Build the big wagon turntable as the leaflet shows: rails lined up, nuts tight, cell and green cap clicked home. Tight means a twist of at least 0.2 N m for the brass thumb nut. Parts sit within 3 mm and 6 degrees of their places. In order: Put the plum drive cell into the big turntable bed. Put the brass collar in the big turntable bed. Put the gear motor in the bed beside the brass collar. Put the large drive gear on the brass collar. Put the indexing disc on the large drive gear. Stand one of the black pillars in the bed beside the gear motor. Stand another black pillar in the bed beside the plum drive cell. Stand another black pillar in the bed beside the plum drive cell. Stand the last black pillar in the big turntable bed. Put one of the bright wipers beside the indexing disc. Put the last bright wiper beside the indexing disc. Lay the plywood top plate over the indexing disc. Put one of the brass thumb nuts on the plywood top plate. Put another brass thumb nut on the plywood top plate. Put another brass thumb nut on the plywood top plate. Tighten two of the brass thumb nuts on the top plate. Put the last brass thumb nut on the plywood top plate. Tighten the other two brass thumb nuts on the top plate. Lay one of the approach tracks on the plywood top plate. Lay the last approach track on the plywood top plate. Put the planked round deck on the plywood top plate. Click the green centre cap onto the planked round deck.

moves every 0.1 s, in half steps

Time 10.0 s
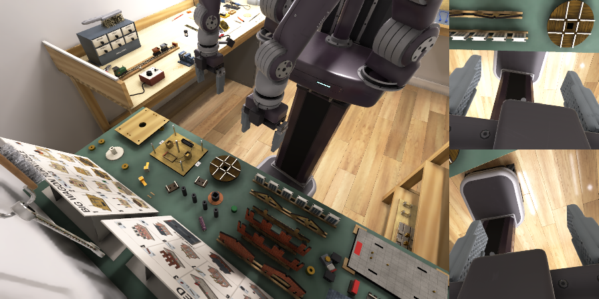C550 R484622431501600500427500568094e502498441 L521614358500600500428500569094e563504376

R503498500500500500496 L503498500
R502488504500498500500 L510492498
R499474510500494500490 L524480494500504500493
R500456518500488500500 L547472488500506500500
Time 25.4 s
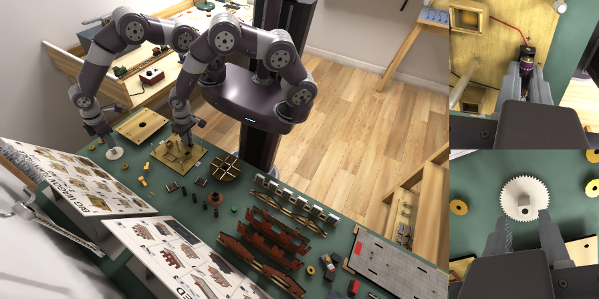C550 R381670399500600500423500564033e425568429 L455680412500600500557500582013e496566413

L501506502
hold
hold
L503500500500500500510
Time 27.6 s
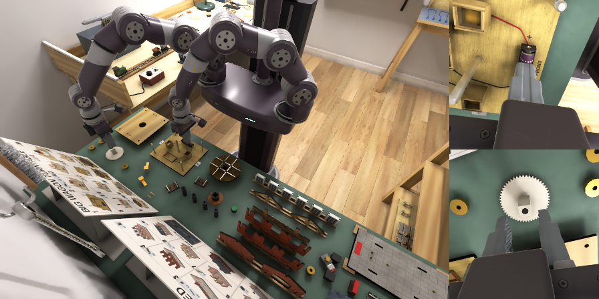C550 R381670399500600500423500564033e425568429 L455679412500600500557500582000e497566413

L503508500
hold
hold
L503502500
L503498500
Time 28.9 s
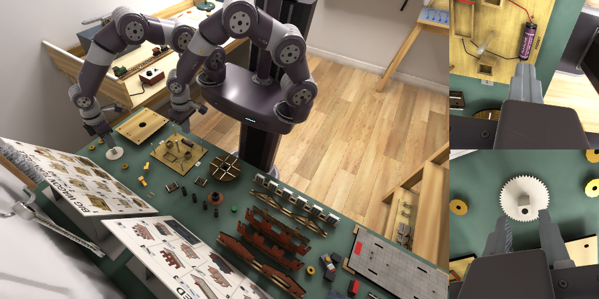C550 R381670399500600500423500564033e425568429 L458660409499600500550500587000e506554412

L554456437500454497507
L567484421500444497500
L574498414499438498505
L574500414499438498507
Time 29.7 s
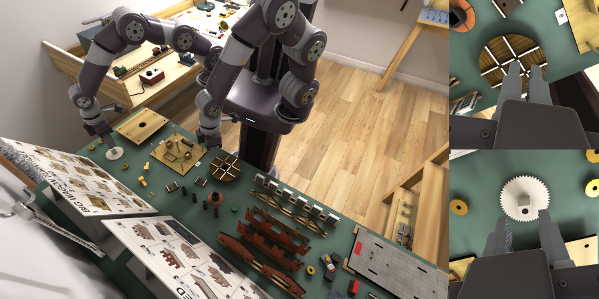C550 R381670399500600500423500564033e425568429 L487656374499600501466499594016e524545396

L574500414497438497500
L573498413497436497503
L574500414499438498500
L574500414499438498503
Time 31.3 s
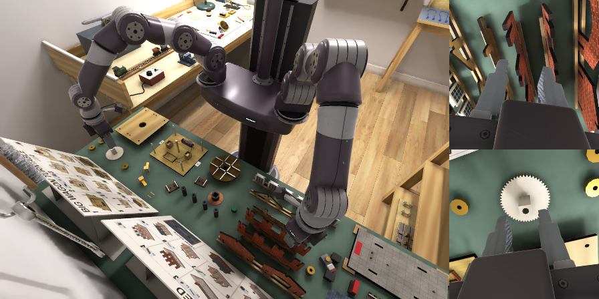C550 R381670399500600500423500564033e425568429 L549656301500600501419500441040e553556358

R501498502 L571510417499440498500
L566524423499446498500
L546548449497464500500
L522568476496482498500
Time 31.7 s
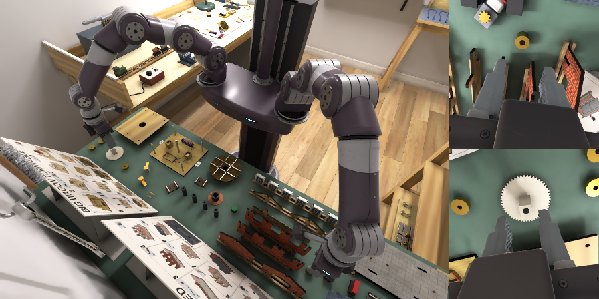C550 R381670399500600500423500564033e425568429 L560663288499600501442500418040e560569347

L506562495
L501544502
L501522502
hold
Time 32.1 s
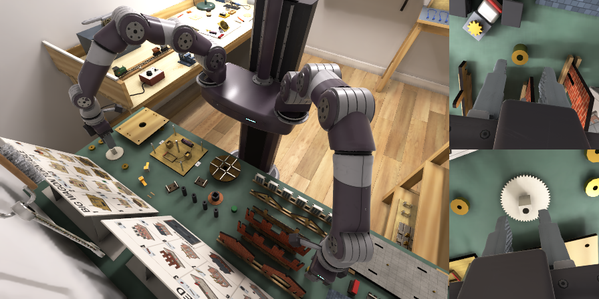C550 R381670399500600500423500564033e425568429 L560672287500600500443500418040e560574344

L501500502
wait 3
L500498503
L498498504
hold
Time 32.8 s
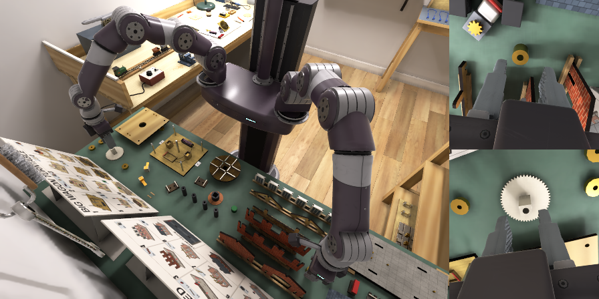C550 R381670399500600500423500564033e425568429 L560672288500600500443500418040e560574344

hold
hold
L505510503501498502500
L509524505
L509536505
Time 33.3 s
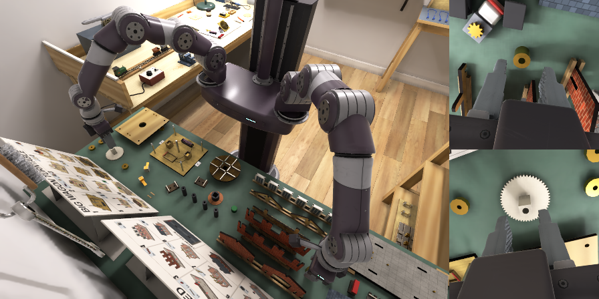C550 R381670399500600500423500564033e425568429 L561674288500600501444500417040e560576343

L505540503
L503538503
L501528502
L501514502
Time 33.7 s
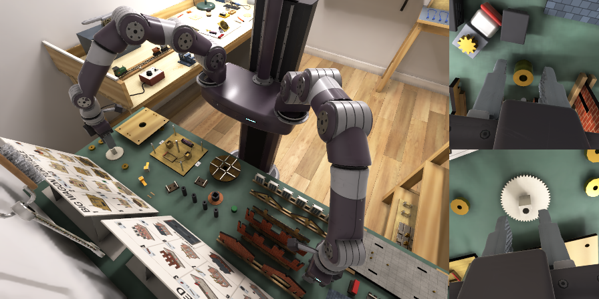C550 R381670399500600500423500564033e425568429 L562683288500600501444500417040e561581341

hold
hold
L501496502499500498470
hold
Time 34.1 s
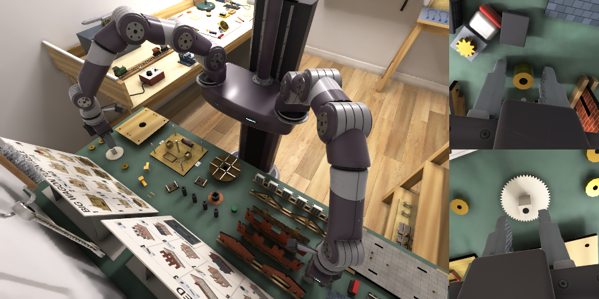C550 R381670399500600500423500564033e425568429 L562683288500600500444500417035e561581341

hold
L500498503
hold
hold
L501476502
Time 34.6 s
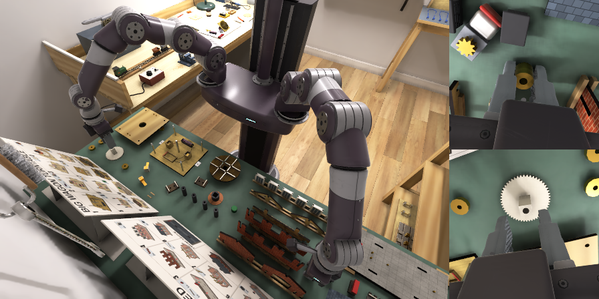C550 R381670399500600500423500564033e425568429 L562683288500600500444500417021e561581341

L501452502
L500428503
L498408504
L489396512501504502500
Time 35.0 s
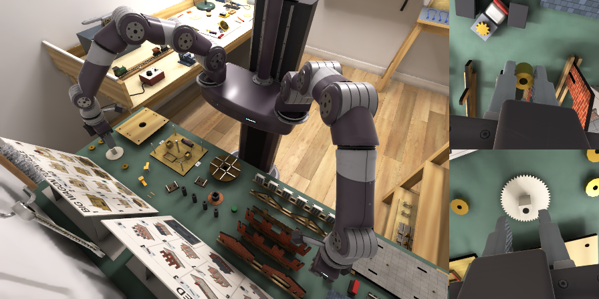C550 R381670399500600500423500564033e425568429 L562666289500600499444500417021e560572345

L477396525501510502500
L455416546501518502500
L435442565503526500500
L425470579502530499500
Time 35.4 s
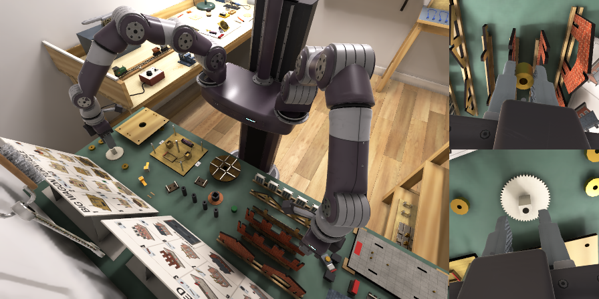C550 R381670399500600500423500564033e425568429 L551651299500600499432500427021e556558356

L420488583503532500500
L419496584501532502500
L417498585501534502500
L419498587501534502500
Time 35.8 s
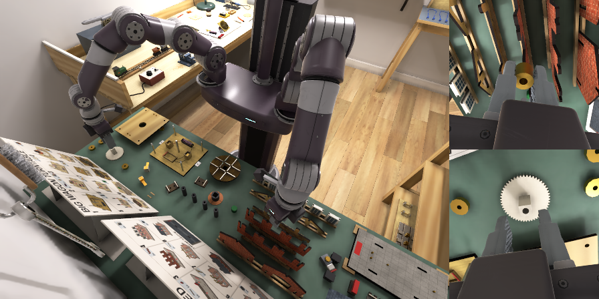C550 R381670399500600500423500564033e425568429 L533651316500600499416500445021e548550367

L419498587503534500500
L417498585503532500500
Re499504498 L419498584501532502500e463482537
L420498585501534502500
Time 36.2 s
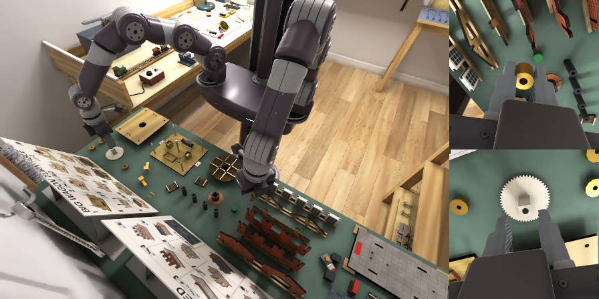C550 R381670399500600500423500564033e425568429 L515650334501600499406500467021e540545377

L420500585503534503500
L419500584503534503500
L419498584503532500500
L420500585503532500500
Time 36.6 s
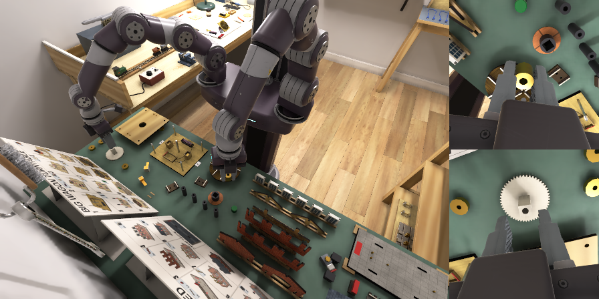C550 R381670399500600500423500564033e425568429 L498650351501600499400501490021e532543385

L420500585501534502500
L419500584501534502500
L419500584503534503500
L419498584503532503500
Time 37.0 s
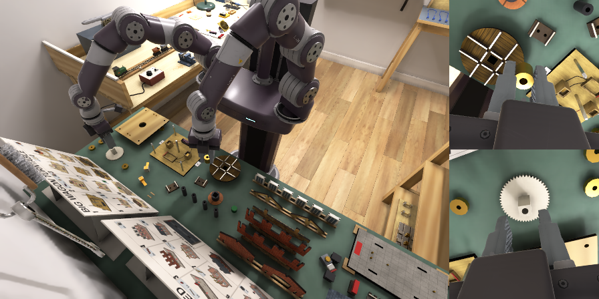C550 R381670399500600500423500564033e425568429 L480651368500600499401501515021e524544392

L420498583501532502500
L420500583503534500500
L419500584503534500500
L422502584501532502500
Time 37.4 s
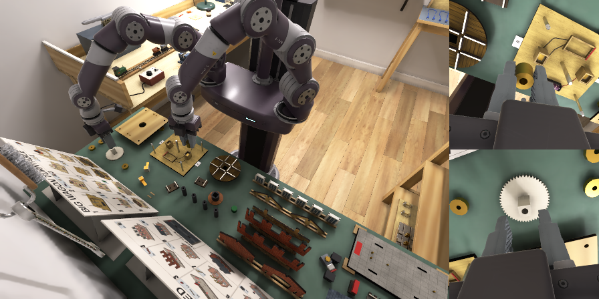C550 R381670399500600500423500564033e425568429 L462650386501600500407501538021e514548400

L423506583503532503500
L433520572503528503500
L444534558501524502500
L466540537501516502500
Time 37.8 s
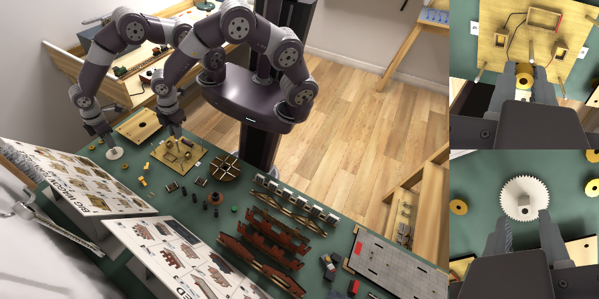C550 R381670399500600500423500564033e426568429 L449656399501600500416501555021e504555406

L485538520
L496524508500502503500
hold
hold
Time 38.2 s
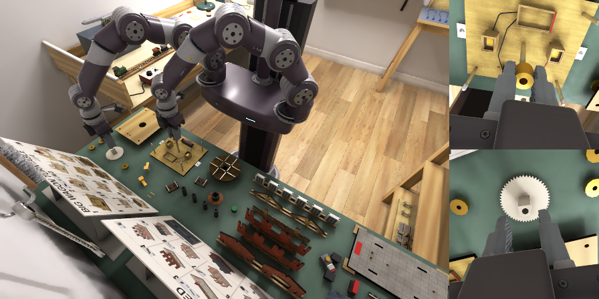C550 R381670399500600500423500564033e426568429 L447660401500600500417500556021e501559407

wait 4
L504498499
hold
hold
hold
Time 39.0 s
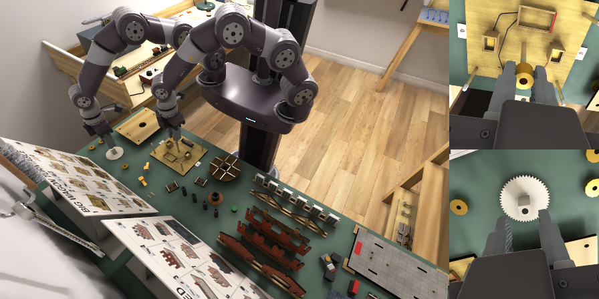C550 R381670399500600500423500564033e426568429 L447660400500600500417500556021e501559407

L503504500
L503512500
L503512500
L503510500
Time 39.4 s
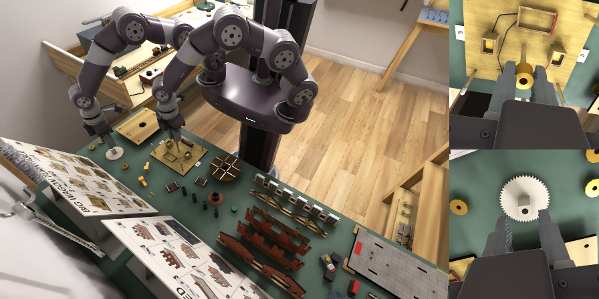C550 R381670399500600500423500564033e426568429 L447662400500600500417500556021e500560407

L503508500
L503508500
L503516500
L503524500
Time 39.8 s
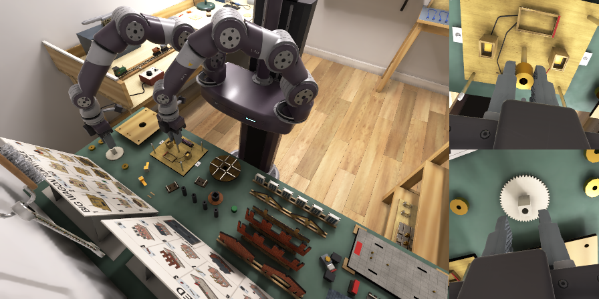C550 R381670399500600500423500564033e426568429 L448666400500600500417500556021e499561407

L503530500
L503534500
L503538500
L503538500
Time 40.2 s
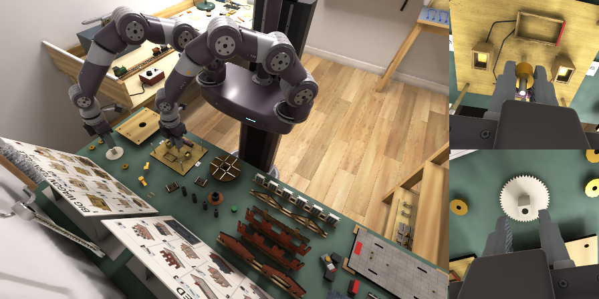C550 R381670399500600500423500564033e426568429 L448674400500600500417500556021e496566406

L503536500
L503528500
L503520500
L503512500
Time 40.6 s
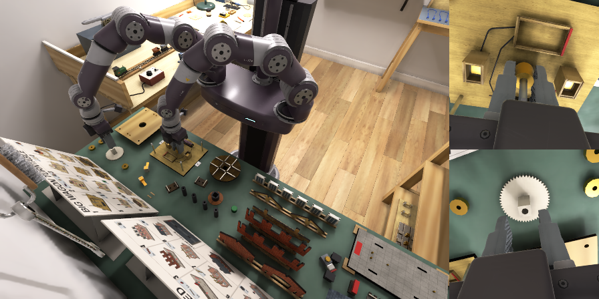C550 R381670399500600500423500564033e426568429 L448680400500600500417500556021e493570406

L503508500
L503506500
hold
hold
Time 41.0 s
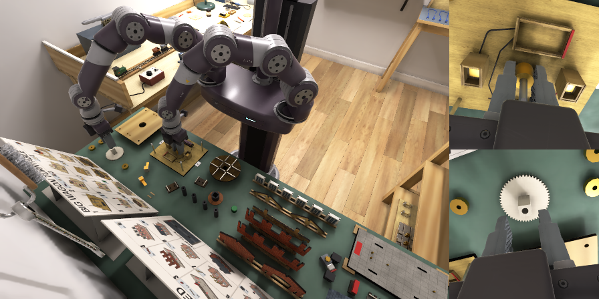C550 R381670399500600500423500564033e426568429 L448681400500600500417500556021e493571406

L503500500500500500510
L503498500500500500509
hold
L501494502
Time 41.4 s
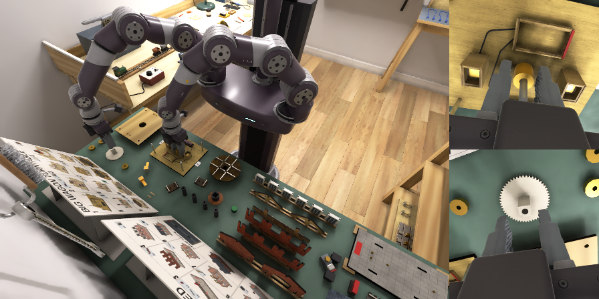C550 R381670399500600500423500564033e426568429 L448681400500600500417500556030e493571406

L503478503
L503456500
L506432498
L510416494500496500503
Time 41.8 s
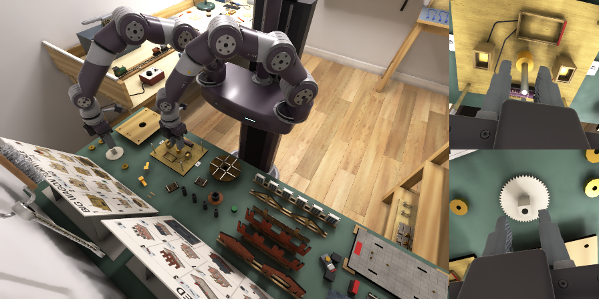C550 R381670399500600500423500564033e426568429 L448670400500600500417500556030e496565406

L529412478500484500500
L547418460502472499500
L569442445502462499500
L581470435499456498504
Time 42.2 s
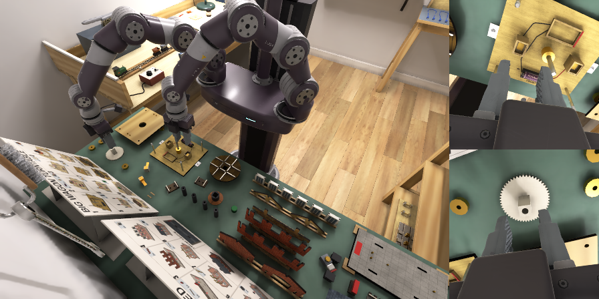C550 R381670399500600500423500564033e425568429 L459656391499600501407499536037e508553403

L590488430499452498500
L590496430500452497500
L590500430500452497500
L590500427499450498505
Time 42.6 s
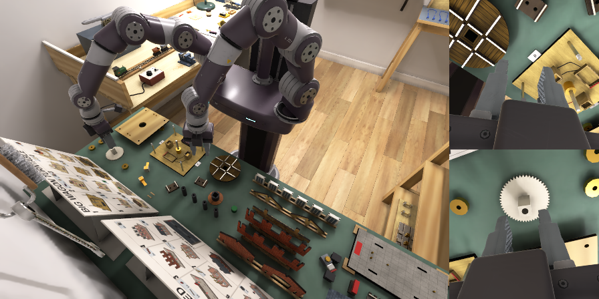C550 R381670399500600500423500564033e425568429 L478655376499600501400499502042e519547396

L591498428499450498500
L591498428499450498503
L591500428499452498500
L590500427499450498500
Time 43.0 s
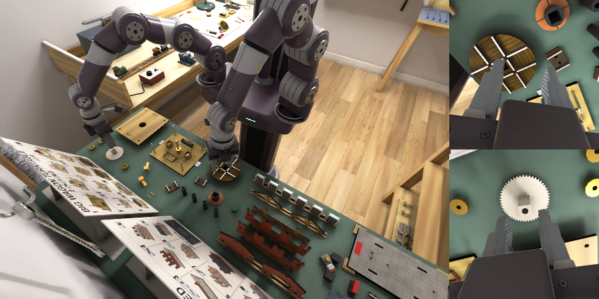C550 R381670399500600500423500564033e425568429 L497655361498600501406499466045e529544390

L589500428499450496500
L590500427499450496505
L590500430499452498500
L591500428499452498500
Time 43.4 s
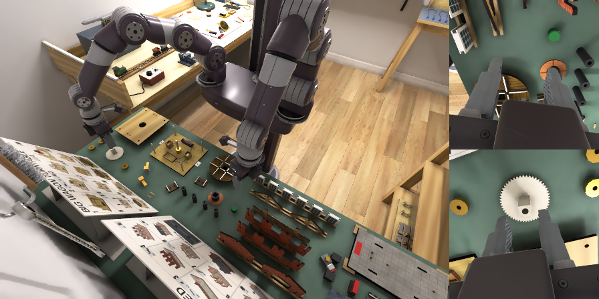C550 R381670399500600500423500564033e425568429 L515655345498600501424500435050e538544382

L589500428497452497500
L590498427497450497505
L590498427497450497500
L589500428499450498500
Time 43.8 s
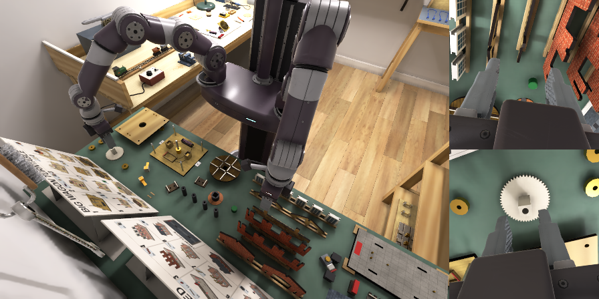C550 R381670399500600500423500564033e425568429 L534655330499600501453500412055e546545375

L589500428499452498500
L589500428497452497505
L591500428497450497500
L590500430499450498500
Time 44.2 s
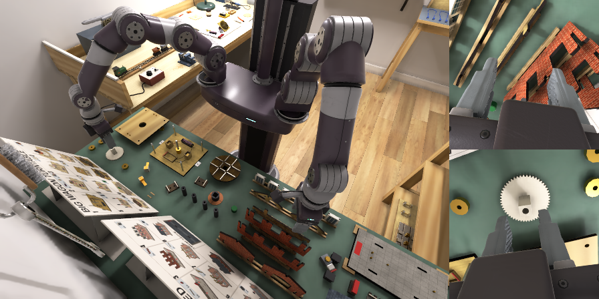C550 R381670399500600500423500564033e425568429 L553655315499600500487500401060e555550366

L589500428499452498500
L589504428500452497505
L587514429500452497500
L581528435497454497500
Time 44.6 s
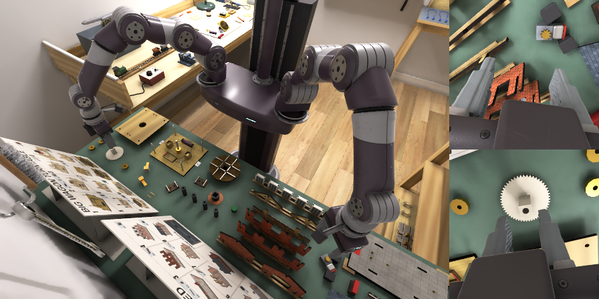C550 R381670399500600500423500564033e425568429 L571657300499600501522501402065e564558356

L564548452497466497500
L544562468499478498500
L523558484497488500500
L509544495
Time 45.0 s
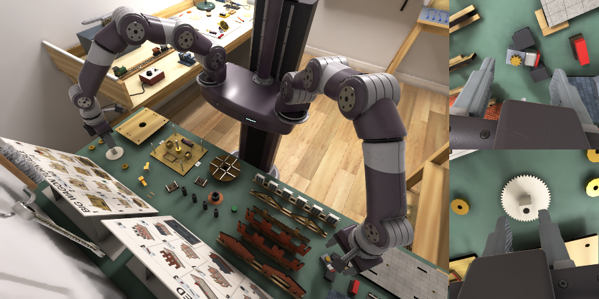C550 R381670399500600500423500564033e425568429 L579669294499600501536501407065e570569348

L503524500497498497500
L501508502
hold
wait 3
L500498503
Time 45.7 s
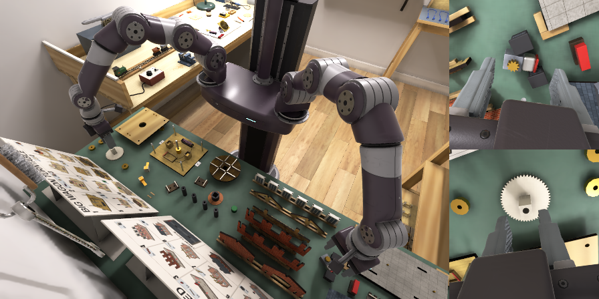C550 R381670399500600500423500564033e425568429 L579671294500600500537500407065e570571347

L498498504
hold
hold
hold
L507510505
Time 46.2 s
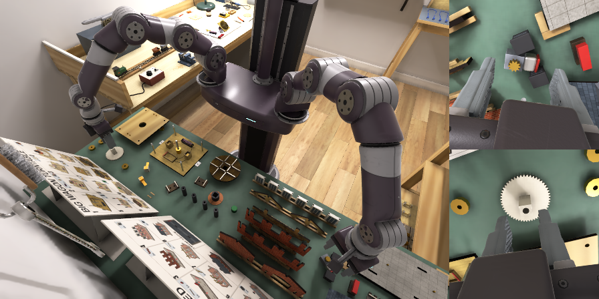C550 R381670399500600500423500564033e425568429 L579671294500600500537500407065e570571347

L509524508
L508536506
L504542505
L501540504
